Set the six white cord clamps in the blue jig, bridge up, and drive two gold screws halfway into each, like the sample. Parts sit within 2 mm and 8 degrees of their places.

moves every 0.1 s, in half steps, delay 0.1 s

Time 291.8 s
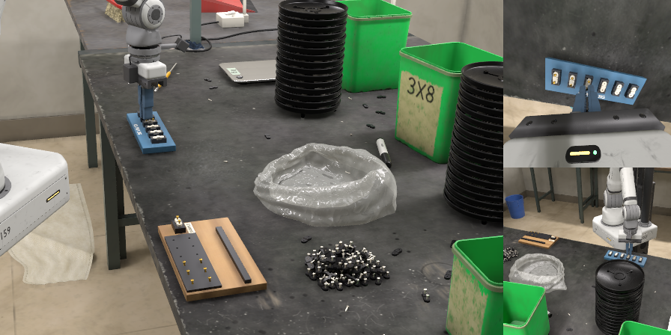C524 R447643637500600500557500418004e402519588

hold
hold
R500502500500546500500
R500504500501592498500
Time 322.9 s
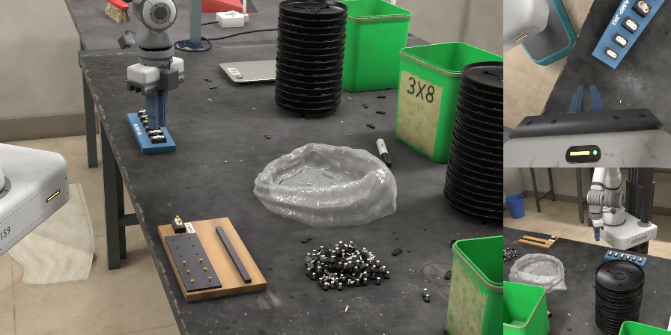C524 R461631587500600501559499581012e393512563

R537498374497494500500
R540500374
R540502374498496499500
R537504374498496499500
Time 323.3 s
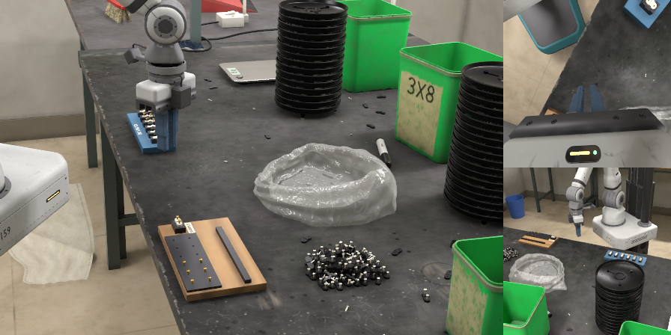C524 R468630561500600501557499582012e397513557

R537506374498496499500
R538508373497496500500
R540510374497496500500
R539512378500496500500
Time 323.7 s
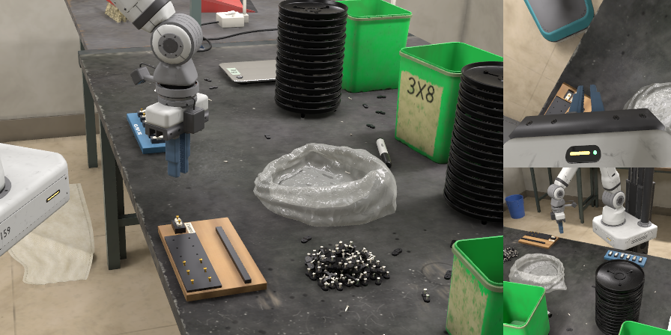C524 R476632534500600501554500584012e406516549

R534514385500496500500
R531516395498496499500
R530518406497494500500
R524520420
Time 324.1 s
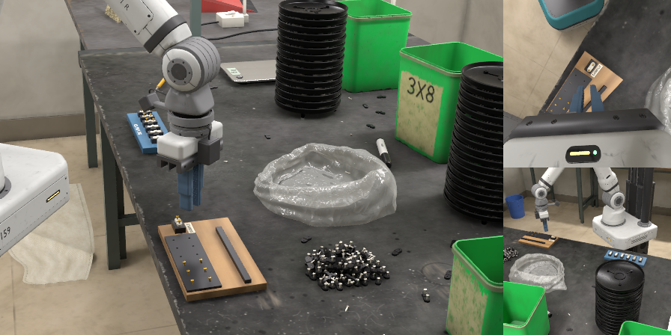C524 R483634511500600501552499586012e415521538

R521522433498496499500
R516522449498496499500
R511524463498496499500
R507522478
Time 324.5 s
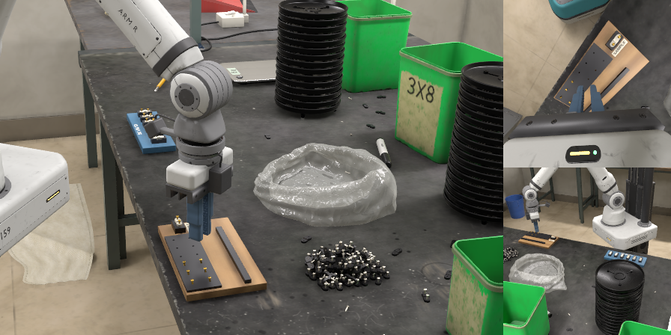C524 R487639498500600500549500587012e421526532

R501516488500498500500
R501508496
hold
hold
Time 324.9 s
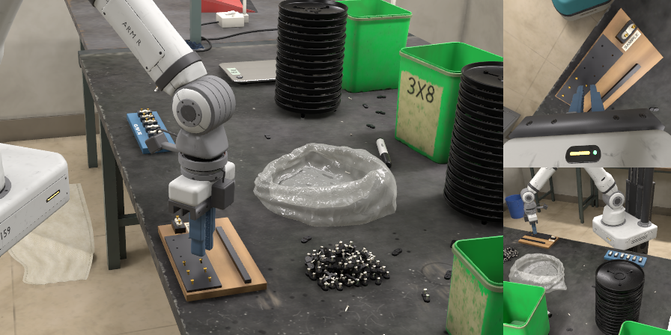C524 R487642495500600500547500588012e423527530

hold
R499506502498500496500
R497512500496500495500
R497514500
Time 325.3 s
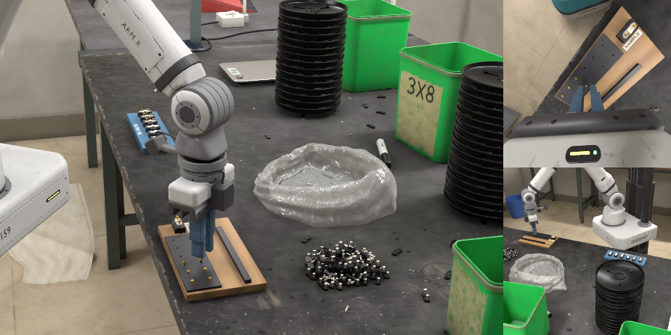C524 R487643495502600499547500588012e422527531

R499512502
R500510500
R500508500
hold
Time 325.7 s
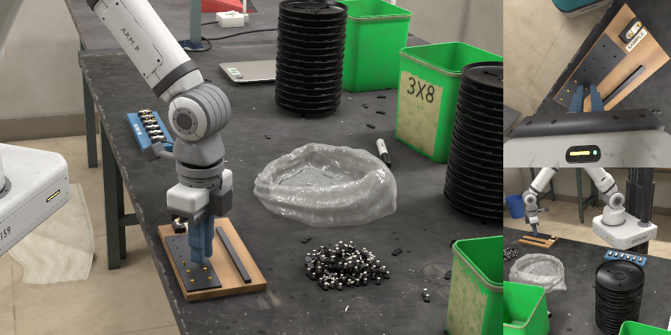C524 R487646495502600499547500588012e423527530

R500502500500500500497
hold
hold
R500500500500500500497
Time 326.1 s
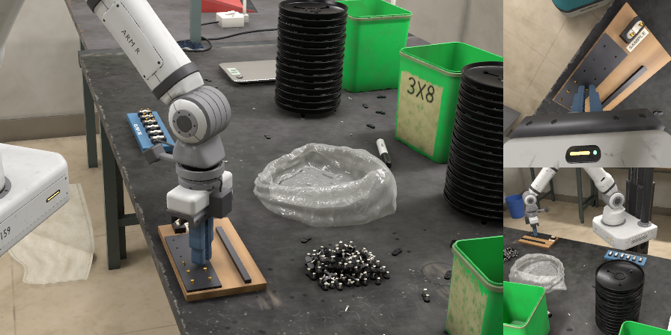C524 R487646495502600499547500588008e423528530

hold
hold
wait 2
R500486500
R498470503500494500500
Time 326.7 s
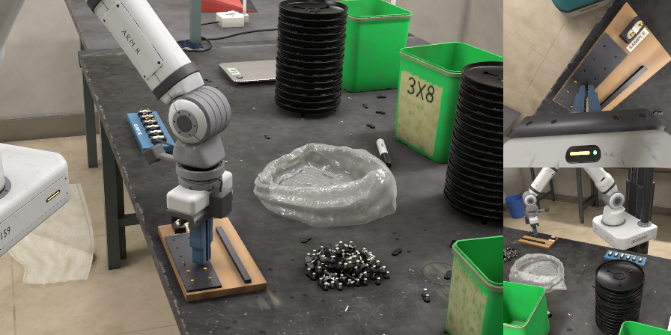C524 R487645495502600499547500588004e423527530

R495454519500462500500
R491448541500430500500
R483450571500412500500
R474458596502410501500
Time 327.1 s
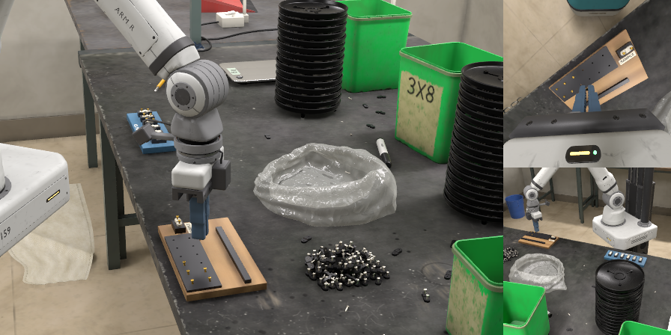C524 R485635504503600499506501600004e416522537

R469466615502408501500
R467472624502408501500
R468478629502408501500
R467484631502410501500
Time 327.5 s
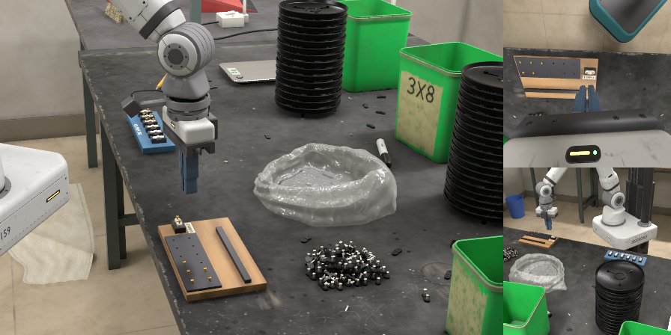C524 R479629529502600501443500582004e405516549

R467488631502410501500
R467490631500408500500
R467494631500408500500
R467496631502408501500
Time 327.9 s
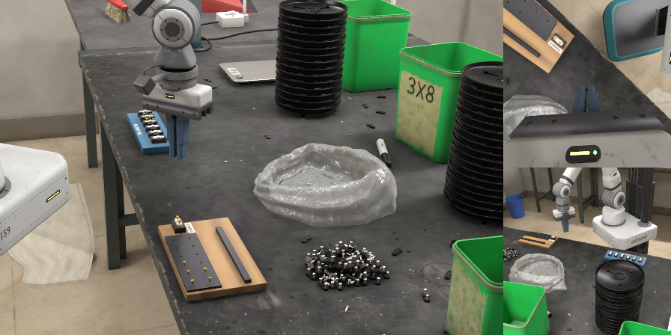C524 R471627557501600500404501529004e396513557

R467498631502410501500
R468500632502410501500
R467504634502408501500
R468508632502408501500
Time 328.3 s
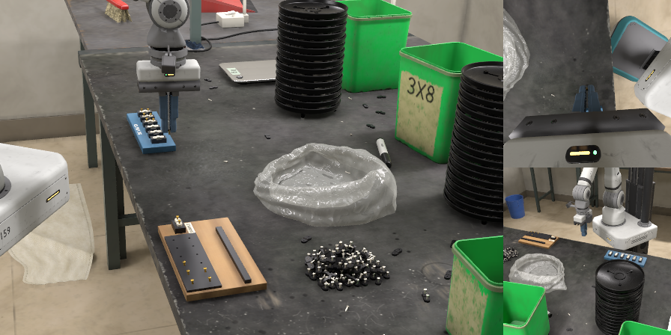C524 R464627585500600500407500463004e394512563

R468512629503410500500
R469514625503410500500
R472516615502408501500
R476518603502408501500
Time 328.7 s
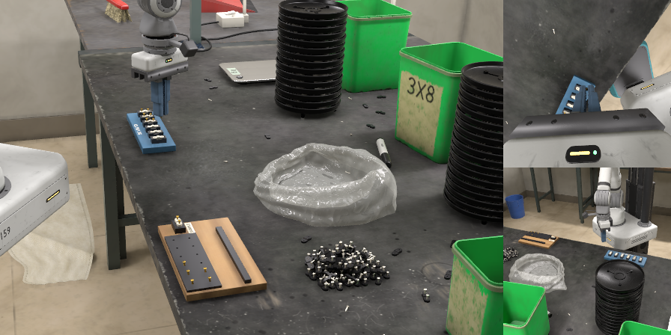C524 R458629611500600500451500413004e396514571

R480522588502410501500
R484522573503410500500
R489524557503408500500
R493526542501412498500
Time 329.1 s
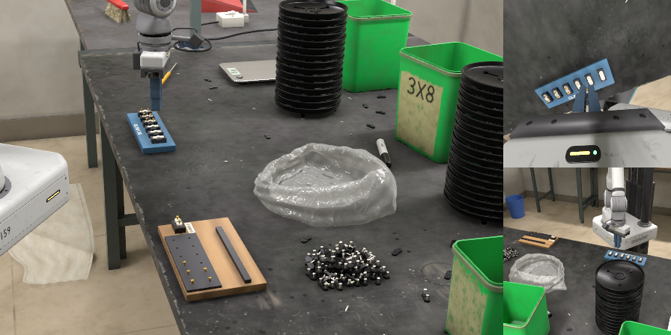C524 R454634627500600500515500401004e400516580

R495524526500432500500
R497518513500454500500
R500508503502476501500
hold
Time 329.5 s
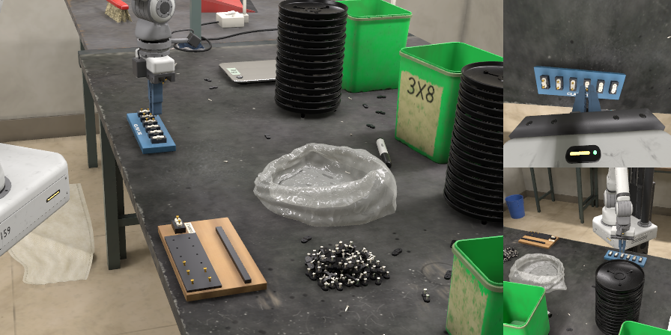C524 R453638630500600500550500414004e402518583

R500500500500500500500
hold
hold
R498508499500500500490
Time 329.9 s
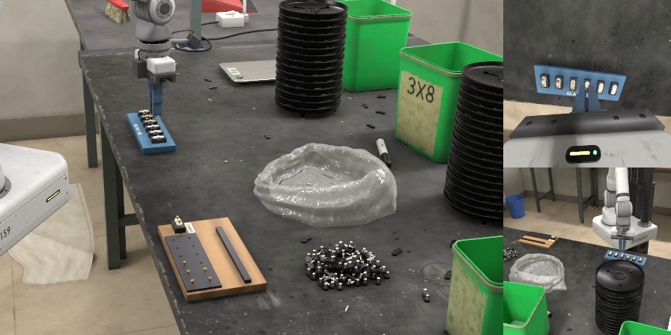C524 R453638630500600500550500414004e402518583

R498514499
R500514500
R501512498
R501510498
